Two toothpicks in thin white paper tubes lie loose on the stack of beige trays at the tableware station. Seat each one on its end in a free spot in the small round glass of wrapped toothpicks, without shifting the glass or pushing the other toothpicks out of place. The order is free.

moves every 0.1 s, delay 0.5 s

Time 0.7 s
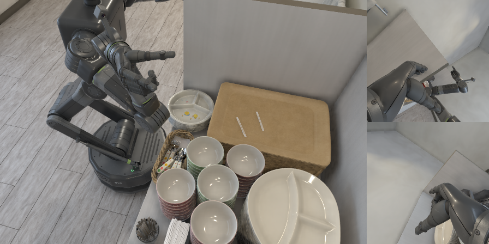C551 R494600366595485471470498405071t515488623i516604624m506544582r490540574l479538577e478683403 L501634505451494413413504548096t515512623i521394624m504394625r487393622l472396602e475682618

R510509508494498506500t500512501i500485498
R514515511491496510500t500511499i499486492
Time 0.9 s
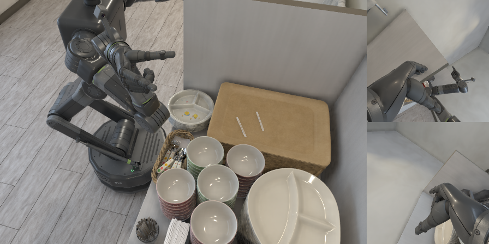C551 R494600366595485471470498405071t515488623i516605624m506544578r490539570l478539563e478683403 L501634505451494413413504548096t515512623i521394624m504394625r487393622l472396602e475682618

R518523514487494514500t500511494i500487485
R521529516484493517500t500513485i501489485
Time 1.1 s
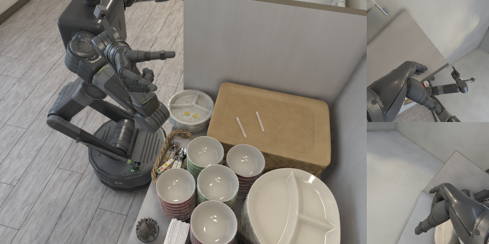C551 R494600367595486471471498404069t515489623i516603624m506544575r490540567l479539560e478683403 L501634505451494413413504548096t515512623i521394624m504394625r487393622l472396602e475682618

R524533517482492519500t500511484i501490491
R525534518482492520500t500508488i501490497e469530493
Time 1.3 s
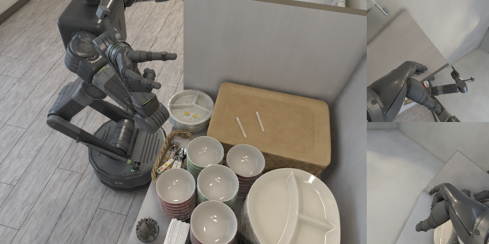C551 R496602368595488473472493404055t515498624i516593625m506544574r490540566l479539560e477686403 L501634505451494413413504548096t515512623i521394624m504394625r487393622l472396602e475682618

R524533518481492520500t501510495i501490500
R523532518481492521500t502510498i501495500
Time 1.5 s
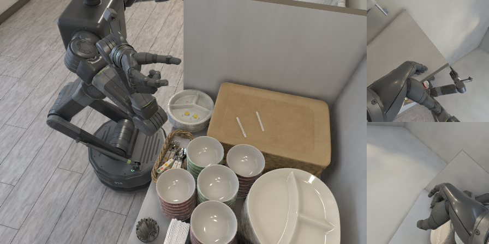C551 R500606371597495477477483404043t515505623i515583617m506544574r490540566l479539560e474691403 L501634505451494413413504548096t515512623i521394624m504394625r487393622l472396602e475682618

R523531518481491521500t502511499i501495499
R523531517481491522500t501508500i501495500
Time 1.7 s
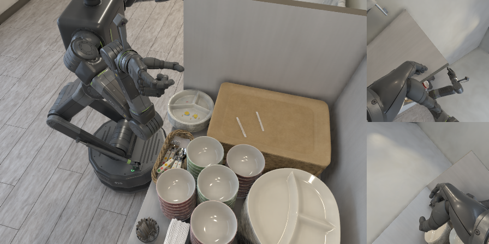C551 R505614375598506482485468406031t516514612i516576608m506544574r490540566l479539560e469698403 L501634505451494413413504548096t515512623i521394624m504394625r487393622l472396602e475682618

R523531517480491521500t500504500i500498500
R522530517480492521500t500500498i501493497m500500499r500500499l500500499
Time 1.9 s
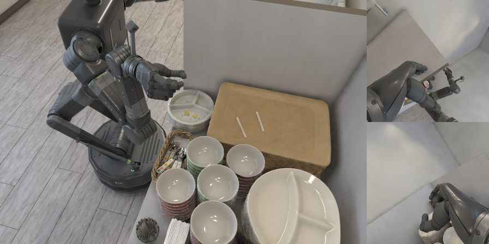C551 R510621379597518486496455411023t516518607i517570608m506544574r490540566l479539560e463703401 L501634505451494413413504548096t515512623i521394624m504394625r487393622l472396602e475682618

R522530517481492521500t500497500i500499500m501500500r500499500
R522530517481492522500t500501500m500500501r500500501
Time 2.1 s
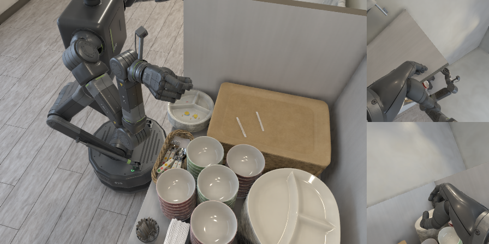C551 R515628382595530489508443418015t517525606i517568608m506544574r490540566l479539560e457706399 L501634505451494413413504548096t515512623i521394624m504394625r487393622l472396602e475682618

R522530517481491521500t501508498i501493498m500500499r500500499l500500499
R522529518480491521500t500501500i500501500m499500500r500501500l500500501
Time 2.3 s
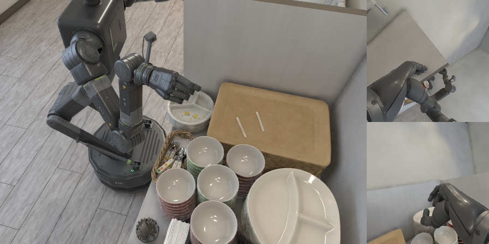C551 R519635386590543489522435428010t517529607i518565608m506544574r490540566l479539560e452707396 L501634505451494413413504548096t515512623i521394624m504394625r487393622l472396602e475682618

R522529518481491521500t500500501l500500501
R522529518481492521500m500500501
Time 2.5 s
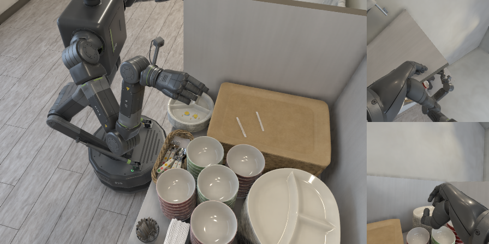C551 R524642389583554487536430439009t518528605i518562606m506544574r490540566l479539559e449706393 L501634505451494413413504548096t515512623i521394624m504394625r487393622l472396602e475682618

R523530518481492521500
R523531518480491522500
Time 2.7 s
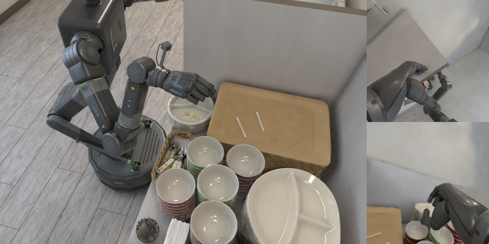C551 R528649393575564484550429451007t518530606i518562607m506544574r490540566l479539559e447704390 L501634505451494413413504548096t515512623i521394624m504394625r487393622l472396602e475682618

R523532519481491522500
R523533519481491521500
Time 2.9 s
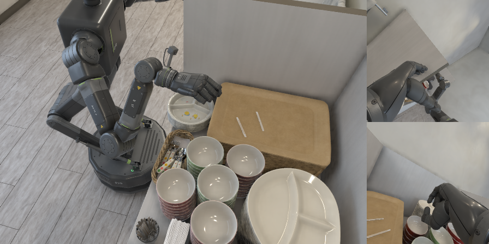C551 R532656396566572478563431465007t518531606i518562607m506544574r490540566l479539560e447701388 L501634505451494413413504548096t515512623i521394624m504394625r487393622l472396602e475682618

R524534520481492520500
R524535520481492521500
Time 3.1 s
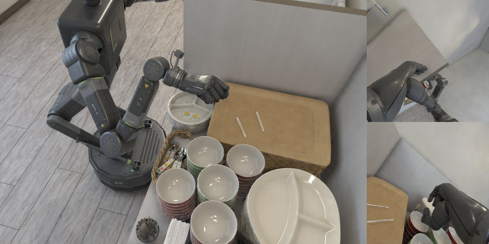C551 R537662399556578471575438478008t518531607i518564607m506544574r490541566l478539560e450698386 L501634505451494413413504548096t515512623i521394624m504394625r487393622l472396602e475682618

R523535520482492520500
R522535519483492518500
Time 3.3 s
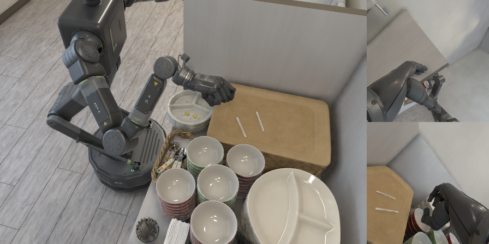C551 R541669403545581463585448491008t518531607i518564608m506544574r490541566l478539560e453695387 L501634505451494413413504548096t515512623i521394624m504394625r487393622l472396602e475682618

R518532516486493515500
R514528513489495513500
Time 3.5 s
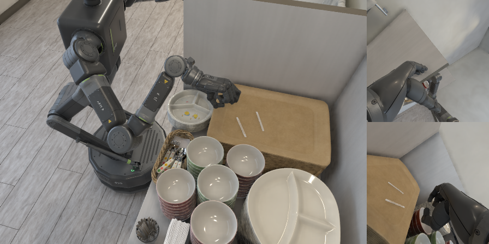C551 R546676406536581454592461502008t518531607i518564608m506544574r490541566l478539560e458694389 L501634505451494413413504548096t515512623i521394624m504394625r487393622l472396602e475682618

R510520509492496509500
R506514507495498505500
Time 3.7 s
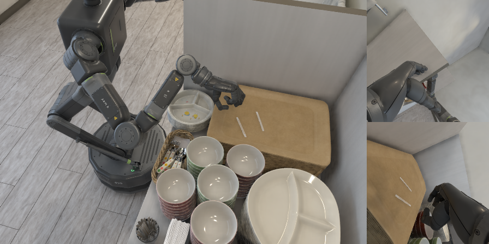C551 R550684410527579445596476512008t518531607i518564608m506544574r490541566l478539560e463692392 L501634505451494413413504548096t515512623i521394624m504394625r487393622l472396602e475682618

R503507504498499502500
hold
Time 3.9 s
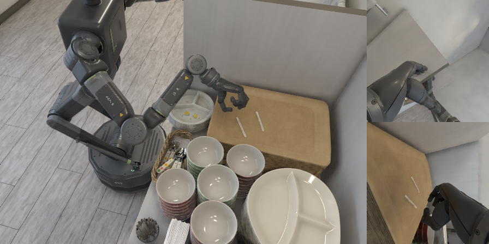C551 R554691413521576438598488518008t518531607i518564608m506544574r490541566l478539560e467692395 L502634505451494413413504548096t515512623i521394624m504394625r487393622l472396602e475682618

R499499499
hold
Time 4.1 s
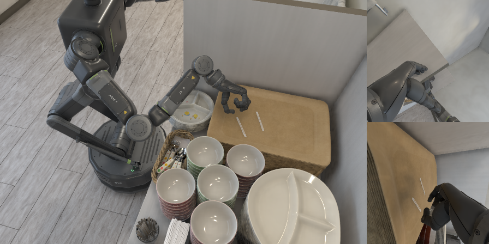C551 R557695415517573434598497521008t518531607i518564608m506544574r490541566l478539560e469692398 L502634505451494413413504548096t515512623i521394624m504394625r487393622l472396602e475681618

hold
hold
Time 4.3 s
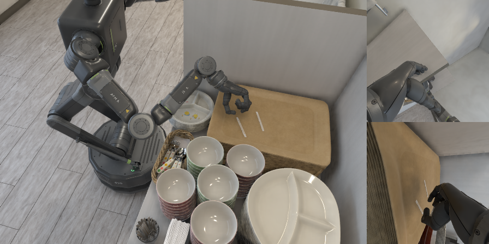C551 R557697416516572432598500522008t518531607i518564608m506544574r490541566l478539560e470692399 L502634505451494413413504548096t515512623i521394624m504394625r487393622l472396602e475681618

hold
R498498500 L499499500
